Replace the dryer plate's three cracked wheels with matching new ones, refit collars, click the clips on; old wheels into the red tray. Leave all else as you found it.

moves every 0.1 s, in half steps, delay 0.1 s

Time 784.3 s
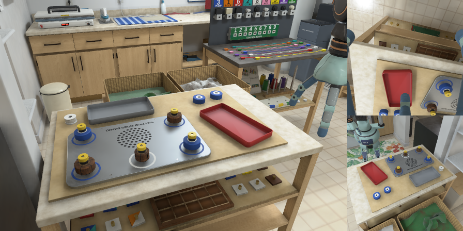C529 R591572385500600500400500496142t500418647i571541647m429541647e585475305

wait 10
B504501500
B515502500
B530504500
B543506499
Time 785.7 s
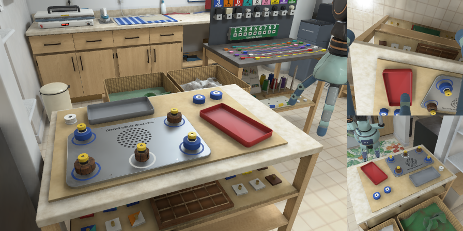C529 R590571386500600501400500496142t500418647i571541647m429541647e585475307

B553508499
B557509499
B558509499
B554508499
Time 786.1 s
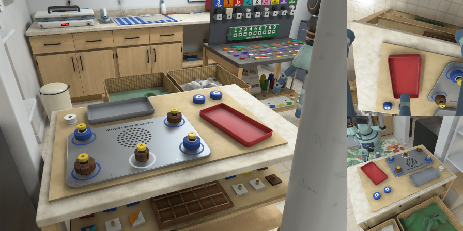C529 R586572409500600501400500496142t500418647i571541647m429541647e581475329

B545507500
B534505500
B520503500
hold
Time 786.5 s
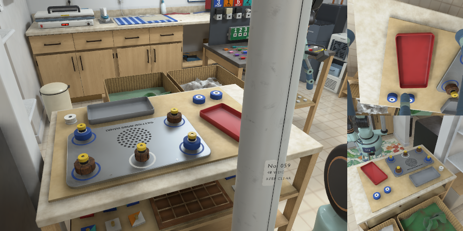C529 R583572430500600500400500497142t500418647i571541647m429541647e577475349

hold
hold
hold
hold
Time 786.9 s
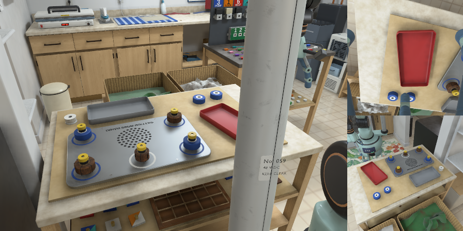C529 R582572430500600501400500497142t500418647i571541647m429541647e577475351

hold
hold
Rt500508500i493496500m507496500
R500498500t500512500i490494500m510494500
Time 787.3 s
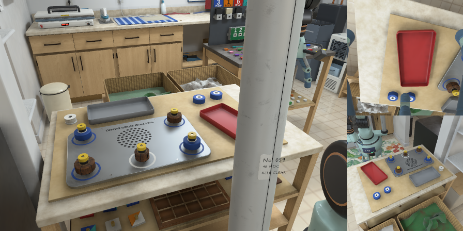C529 R582572431500600500400500497142t500418647i571541647m429541647e577475351

Rt500511500i491495500m509495500
R500500500t500508499i491495499m509495499
R500502500t500506500i491495500m509495500
Rt500505500i491495500m509495500
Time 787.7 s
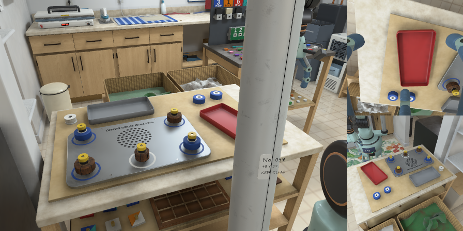C529 R582572431500600500400500497120t500432647i559534647m441534647e577475351

Rt500506500i490494500m510494500
Rt500507500i490494500m510494500
Rt500508500i490494500m510494500
Rt500508500i490494498m510494498
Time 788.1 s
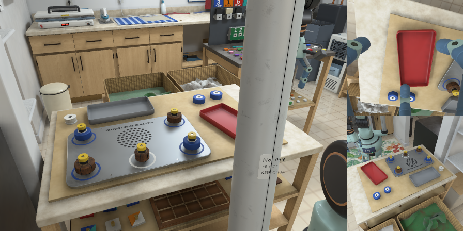C529 R582572431500600500400500497096t500440647i547527647m453527647e577475351

Rt500508500i490494494m510494494
Rt500508500i490494490m510494490
Rt500508500i489494488m511494488
R499498502500502500500t500512494i491495492m509495492
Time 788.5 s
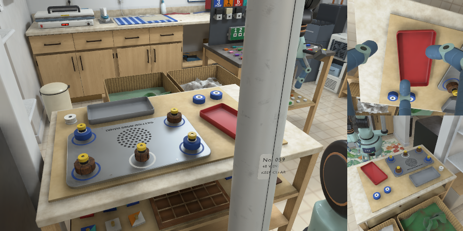C529 R582572431500600500400500497069t500450647i533519641m467519641e577475351

R492492503500514500500t500512490i497498496m503498496
R480486507500530500500t500512488i498499499m502499499
R452488515500548500500t500510493i498499499m502499499
R427498523500562500500t500509499i489494495m511494495
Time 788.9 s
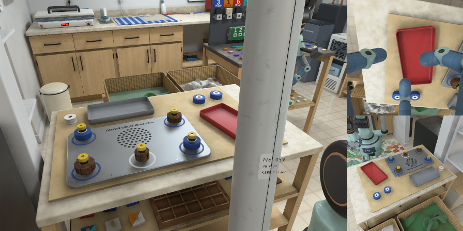C529 R580570432500600500400500508047t500465637i526515633m474515633e577475351

R409510531500570500500t500495504i499500500m501500500
R403520533500570500500t500497500i502501501m498501501
R401524534499568502500t500500496
R400528531501566503500t500504496
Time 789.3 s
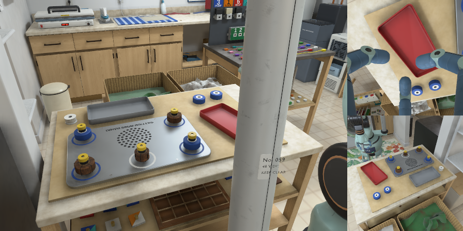C529 R562572438501600500417501555040t500467637i522513632m478513632e573478358

R397532532502566501500t500505496i493496496m507496496
R401534534500564500500t500513494i481489488m519489488
R403536533501564503500t500501500i502501501m498501501
R404538531501564503500
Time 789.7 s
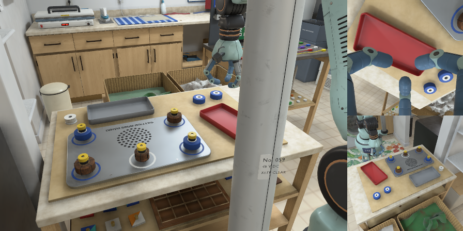C529 R539578445501600500454501589025t500475631i516509628m484509628e565484369

R404542531502562501500
R406546532502564501500
R406550532501568503500
R411552530501570503500
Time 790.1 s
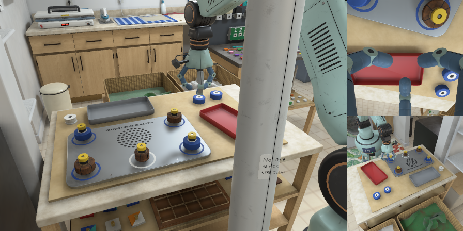C529 R518587452501600500500500600039t500473632i524514632m476514632e555494380

R432554523502564501500
R451554518502556501500
R476542510501532503500
R495528502501510503500
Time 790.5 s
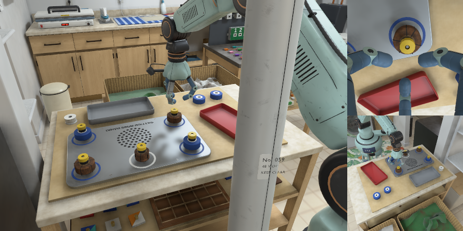C529 R502599457501600500547500588040t500473632i524514632m476514632e544506388

R503516499500502500500
hold
hold
hold
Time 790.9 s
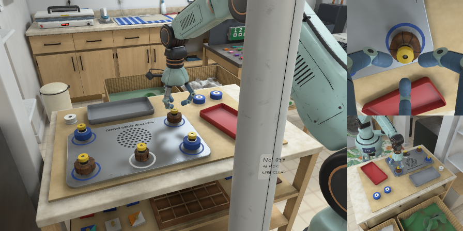C529 R501603457500600500551500586040t500473632i524514632m476514632e544508389

R497510501
R497520503
R497516503
hold
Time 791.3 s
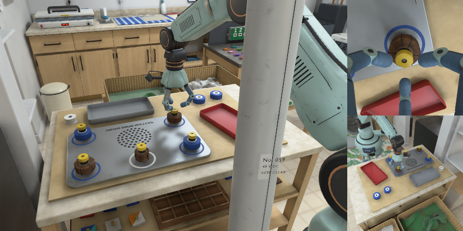C529 R501606458500600500551500586040t500473632i524514632m476514632e543509390

hold
hold
R500512500t500505500i496498500m504498500
R500524500
R500526500t500504500i496498500m504498500
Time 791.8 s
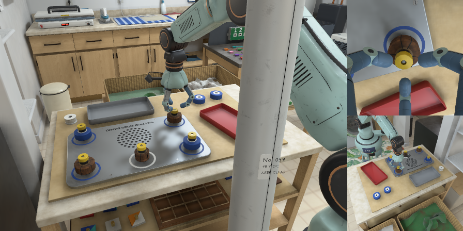C529 R501607458500600500551500586038t500474633i524514633m476514633e543509390

R500518500t500503500i496498500m504498500
Rt500498500i496498500m504497500
Ri496497500m504497500
Ri496497500m504497500
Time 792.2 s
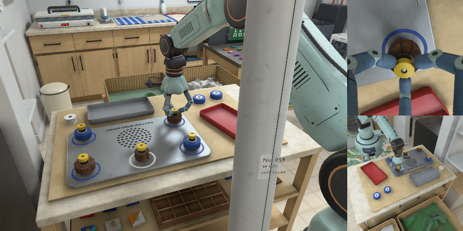C529 R501611458500600500551500586028t500477633i518511633m482511633e542511391

R500502500i496497500m502499500
Rt500503499i498499498m503499498
Rt500508497i491496494m509495494
Rt500513493i485492488m516491488
R500498500t500515491i481489484m520489484
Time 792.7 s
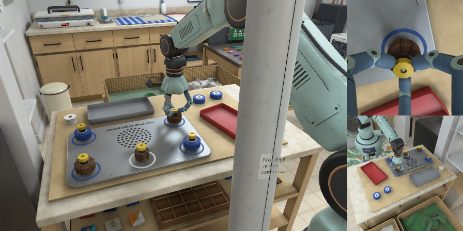C529 R501611458500600500551500586023t500478632i516509632m484509632e542511391

R500494500
R498490499t500513492m518490485
R498486499
R497482501
R500482500i482489486m518490486
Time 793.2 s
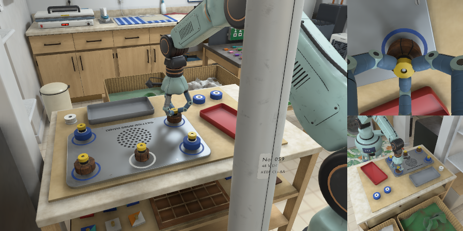C529 R501611458500600500551500586020t500479631i515509631m486508631e542511391

R500490500t500512493i484490488m516491488
R500486500t500509495i487492492m512494492
R500480500
Ri487492491
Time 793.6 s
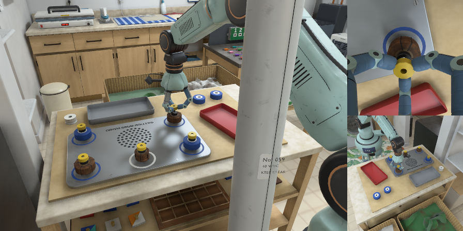C529 R501607458500600500551500586021t500479631i515509631m486508631e543509390

hold
R500500500
hold
R501498498
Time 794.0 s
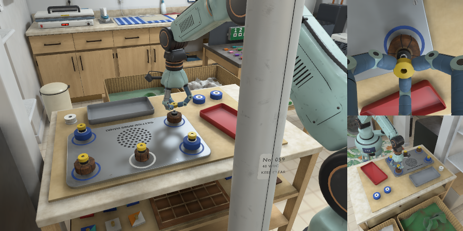C529 R501605458500600500551500586021t500479632i515509632m486508631e543509390

R500492489
R500488474
R499502452
R498524434
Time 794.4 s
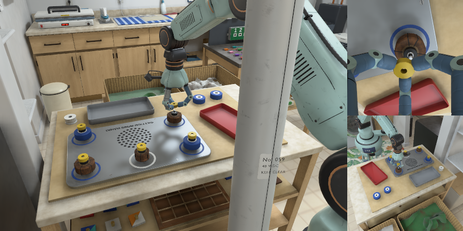C529 R501604454500600500551500586021t500479632i515509632m486508631e544506388

R498542428
R497552429
R499552447t500510494i486491490m513493492
R500548465t500509494i487491490m512494492
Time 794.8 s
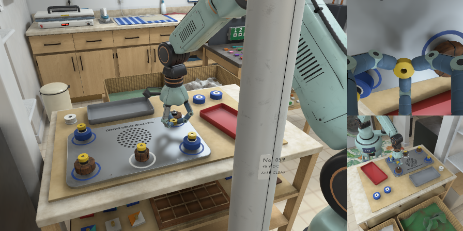C529 R500614438500600500551500586021t500479632i515509632m486508631e544501383

R499540482i486491489m513494491
R500528496t500510494
R500516500
hold
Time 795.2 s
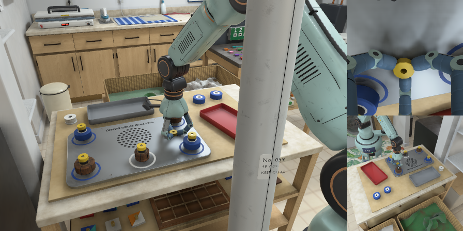C529 R500621435500600500551500586021t500479631i515509631m486509631e542503384

R500500500
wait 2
R500502500
R500506500
R500500500
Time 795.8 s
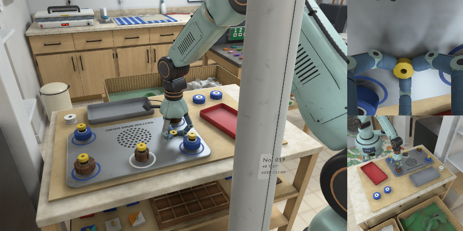C529 R500622435500600500551500586021t500479631i515509631m486508631e542503384

Rt500511493i485490489m515493490
hold
hold
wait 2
Rt500510494i486491490m514493491
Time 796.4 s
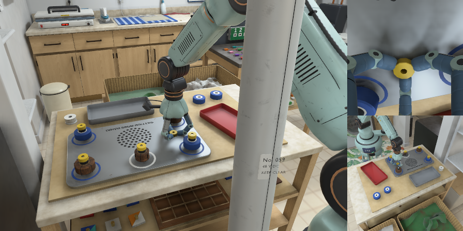C529 R500622435500600500551500586021t500479631i515509631m486509631e542503384

R500498500t500505497i493496496m507497496
Rt500499500i500500501m500500501
Rt500497500i502501500m498501500
Rt500496500i503502500m497502500
R500498500t500494500i507504499m493504499
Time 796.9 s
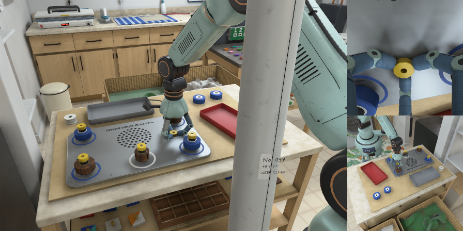C529 R500621435500600500551500586025t500477631i517510632m484509632e542503384

R500488500t500496501i506504500m493504500
R501474503t500499501m495503501
R502456520i502501501
R502444542
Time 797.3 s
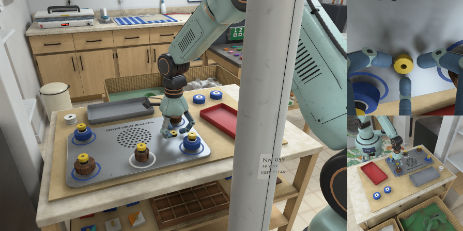C529 R500618435500600500551500586038t500472632i523513632m478513632e542501383

R501448564
R501460579
R503478580
R501492568502500501500
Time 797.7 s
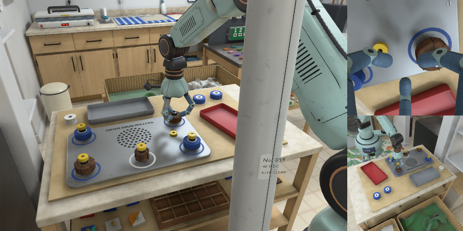C529 R500607448500600500551500586038t500473632i524514632m477514632e544503386

R501506538
R501514513
hold
R498504499
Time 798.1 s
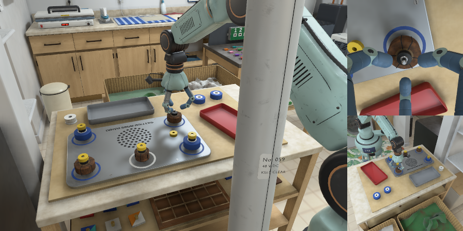C529 R501608458500600500551500586038t500473632i524514632m477514632e543509390

hold
hold
R500512500t500506500i496498500m504497500
R500524500
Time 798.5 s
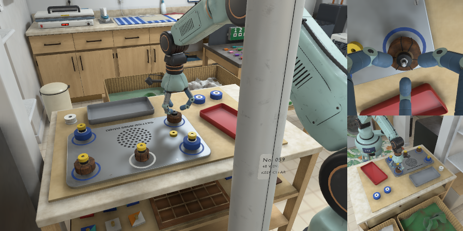C529 R501608458500600500551500586038t500473632i524514632m477514632e543510390

R500526500i496498500m504497500
R500518500t500503500i496497500m504498500
R500512500i496497500m504498500
R500504500t500503500i496497500m504498500
